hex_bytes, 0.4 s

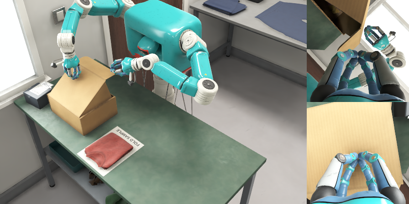R -438 1034 1444, 0 100 1, 14 -1 99, 5, tips 0 -9 123, 9 0 124, 0 9 124, -9 0 123. L -224 972 1412, -86 39 33, -38 -6 -92, 5, tips 0 9 123, 9 0 123, 0 -9 123, -9 0 124. Base. Camera 1257, -2 64 76, 100 3 0

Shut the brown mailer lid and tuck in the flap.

7D97EC80C800800800F8080080080080080080080080080080080080076B78D8FF7A8A3C5D6F77800800800800800800800800800800800800800800800
